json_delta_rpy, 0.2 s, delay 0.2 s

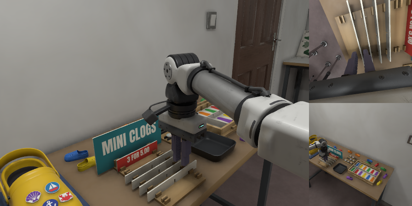R 779 33 68, 0 0 -100, 92 -38 0, 16. Base. Camera 632 492 385, 40 -85 -33, -91 -41 -3

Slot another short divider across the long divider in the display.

{"arm": {"position": {"x": -0.5, "y": 0.4, "z": -0.8}}}
